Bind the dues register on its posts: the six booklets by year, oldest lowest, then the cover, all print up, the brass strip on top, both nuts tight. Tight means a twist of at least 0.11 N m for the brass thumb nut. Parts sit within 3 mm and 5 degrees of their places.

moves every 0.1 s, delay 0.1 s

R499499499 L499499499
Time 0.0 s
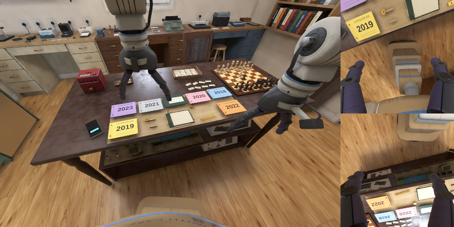C547 R564574301500600500400500505126t500426646i500574647e606490267 L480559323500600500600500495126t500575646i500426647e440486282 E502547

R499496499e501503504 L499497498
R499490499e504504509 L499491498e502492500
R499482498e506501513 L499482498e501484499
R499475499e505496513 L499475499e503477498
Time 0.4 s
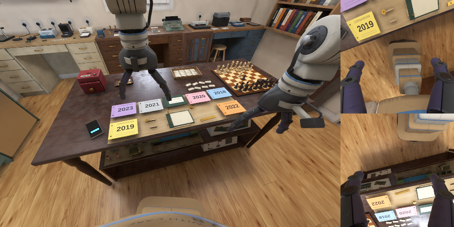C547 R564571301499600500400499505126t500426646i500574647e608492269 L480557323500600500600500495126t500575646i500426647e440483282 E502547

R499471499e503492511 L498470499e504475496
R499472499e500487508 L498472499e504476497
R498474498e499482504 L499474498e503477498
R498476499e498479502 L499477499e503479499
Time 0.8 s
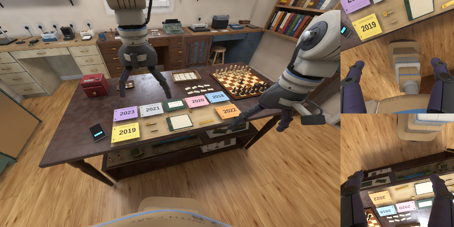C548 R567572300499600500400499505126t500426646i500574647e612498271 L483558322500600500600500495126t500575646i500426647e444485279 E502547

R499477499e498479501 L499477499e503479499
R499477499e498479501 L499477499e502479500
R499477499e499478501 L499478498e502479500
R498479499e499479502 L498480498e500479501
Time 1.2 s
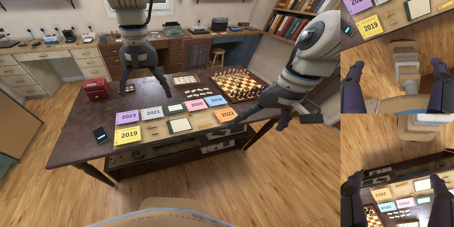C547 R565573302499600500400499504126t500426646i500574647e609500273 L481559324500600500600500496126t500575646i500426647e442486280 E502547

R499486498e499485503 L498487498e499484502
hold
R499498499
hold
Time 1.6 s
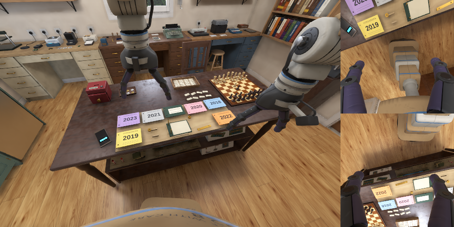C547 R565573301500600500400500504126t500426646i500574647e610498272 L480559322500600500600500496126t500575646i500426647e442484279 E502547

hold
hold
B501499500
B504496498
B509491496
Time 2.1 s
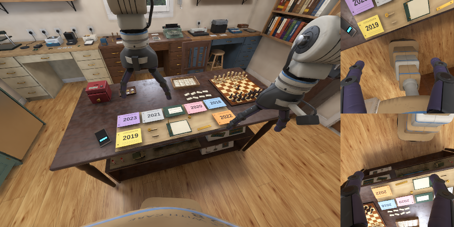C547 R565572301500600500400500504126t500426646i500574647e610498272 L481558322500600500600500496126t500575646i500426647e442483279 E502547

B514485494
B520478492
B525473490
B529469488
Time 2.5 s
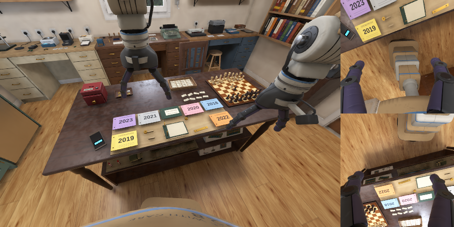C547 R570571310500600500400500506126t500426646i500574647e616497281 L486558332500600500600500495126t500575646i500426647e449483291 E502547

B533464486
B537459485
B541456484
B542454483
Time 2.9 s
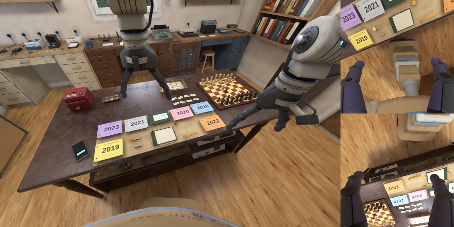C547 R573573309500600500400500505126t500426646i500574647e620499281 L488559331500600500600500495126t500575646i500426647e452485290 E502547

B545451481
B546449481
B547448481
B547449481
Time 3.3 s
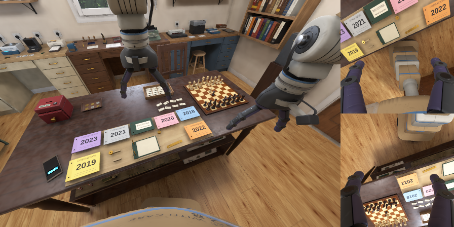C547 R570571306500600500400500505126t500426646i500574647e615496277 L486557328500600500600500495126t500575646i500426647e447482285 E502547

L500499499 B545451481
B544452481
B542454483
B538458484
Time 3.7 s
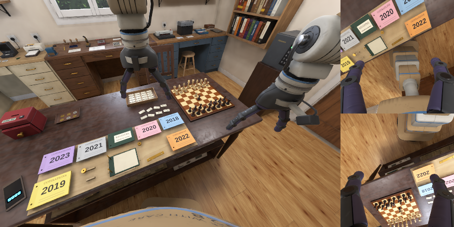C547 R568575307500600500400500504126t500426646i500574647e613500278 L483561328500600500600500496126t500575646i500426647e445486284 E502547

B536461485
B532466487
B527470489
B522476491
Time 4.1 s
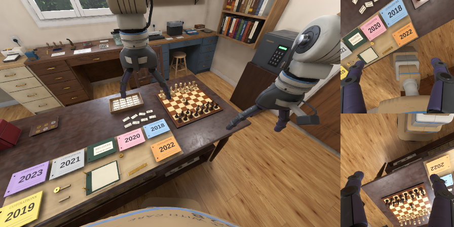C547 R563573307499600500400499506126t500426646i500574647e608499278 L479559330500600500600500495126t500575646i500426647e440484288 E502547

B517482493
B511487495
B506493498
R499499498
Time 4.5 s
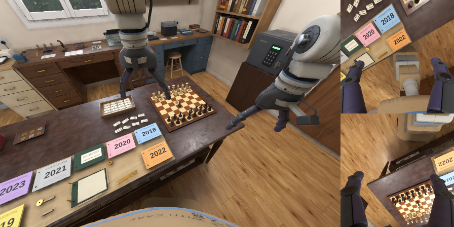C547 R567574304499600500400499503126t500426646i500574647e611500276 L482560325500600500600500497126t500575646i500426647e443485281 E502547

hold
hold
hold
hold
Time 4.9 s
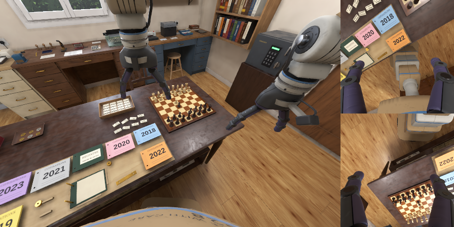C547 R561570302500600500400500504126t500426646i500574647e606495273 L477556323500600500600500496126t500575646i500426647e438481280 E502547

E509502
E533506
E568512
E601518
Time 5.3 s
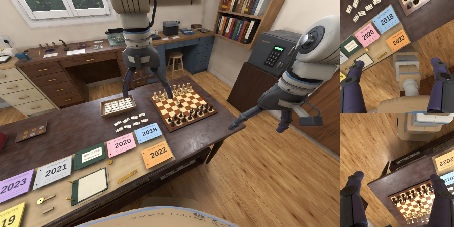C548 R563570301499600500400499506126t500426646i500574647e607495271 L478556324500600500600500495126t500575646i500426647e439481280 E504547

E626523
E634525
E627523
E604519
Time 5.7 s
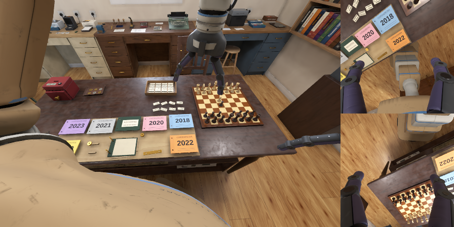C551 R588570274499600500411500545126t500426646i500574647e617496229 L520556328500600500590500455126t500575646i500426647e467481304 E534553

E569513
hold
hold
hold
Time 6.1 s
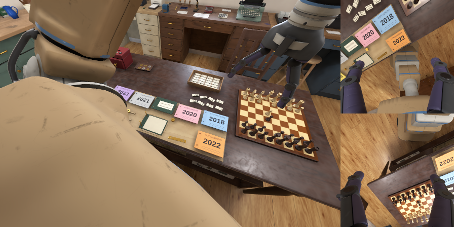C556 R601571236500600500436500577126t500426646i500574647e609496183 L560556313500600500564500423126t500575646i500426647e502482312 E552556

hold
hold
hold
L494503501500495500500t500497500i500504500
L490509503500490500500t500496502i500507503
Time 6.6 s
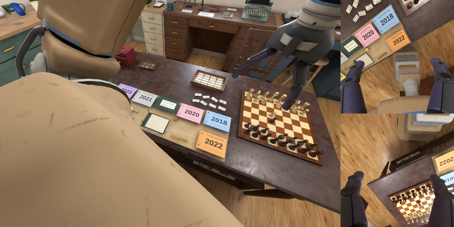C556 R598572232500600500438499579126t500426646i500574647e605497180 L559558311500600500562500422126t500574646i500426647e501483312 E552556

L484516505500482500500t500483505i500525506
L480522507500476500500t500496501i500506502
L476527508500470500500t500487502i500521502
L474530508500467500500t500507496i500489495
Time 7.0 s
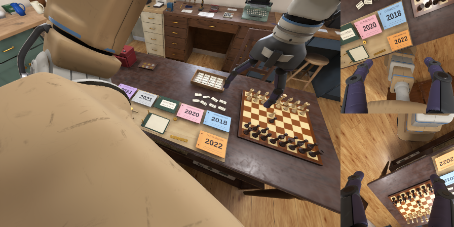C556 R598572232500600500438499579126t500426646i500574647e605497180 L552567313500600500585500447103t500563649i500443651e497487324 E552556

L474530508500467500500t500498500i500503500
L474531508500467500500t500509497i500485496
L474530508500467500500t500505498
L474530508500466500500
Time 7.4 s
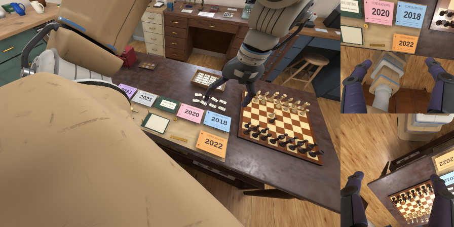C556 R601570233500600500439499579126t500426646i500574647e608496180 L546579317500600500599500490116t500568647i500435648e497493338 E552556

L474530509500466500500e490519522
L475530508500467500500e490519520
L475530508500467500500e490520519
L474530508500467500500
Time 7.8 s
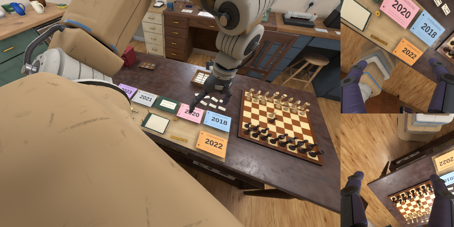C556 R601570233500600500439499579126t500426646i500574647e608496180 L537590320500600500595500531121t500570646i500432647e493499344 E552556

L472531509500466500500
L469533510500467500500
L463535512500468500500
L456537514500470500500
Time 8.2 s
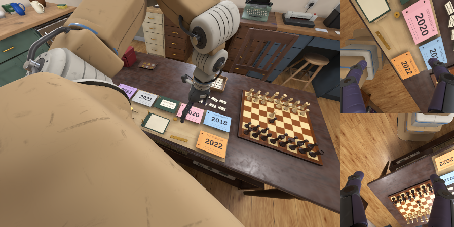C556 R598572230500600500439499579126t500426646i500574647e605497177 L521607323500600500567500574122t500570646i500431647e483513352 E552556

L449539516500474500500e464529520
L445537518500480500500
L444533518501486500500
L444531518500491500500e439534509
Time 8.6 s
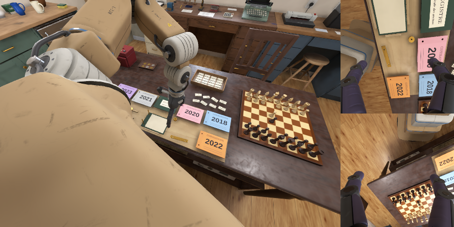C556 R601570233500600500439500579126t500426646i500574647e608496180 L502621332500600500541500591122t500570646i500431647e467524362 E552556

L446527517500495500500e436532502
Re500502502 L450523516e438527495
Re501501502 L462516511e452520492
L475510508e468513492
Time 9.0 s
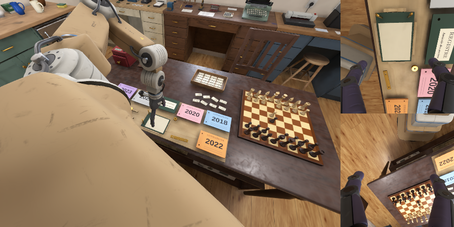C556 R598571230500600500439500579126t500426646i500574647e606497177 L481632336500600499537501593122t500570646i500431647e440536358 E552556

L489504503
hold
L500498499
hold
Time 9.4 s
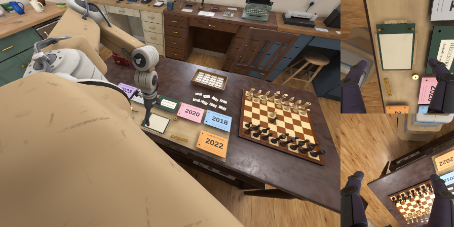C556 R599570230500600500439500579126t500426646i500574647e605497177 L478632338500600500537500593122t500570646i500431647e436537357 E552556

L501499499t500497500i500501500
L509499499t500493502i500506502
L520499499t500498500i500500499e524502506
L536499499500500499500t500497501i500504501
L548500499t500495501i500509502
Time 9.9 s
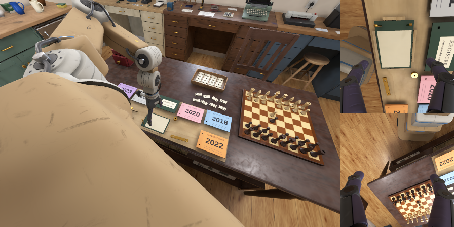C557 R600570231500600500438500579126t500426646i500574647e607497178 L482633338500600500537500593114t500565647i500434648e441537358 E552556

L556499499500500498500t500502499i500499499
L558499499499500498500
L557500499499500497500t500505499
L557500499
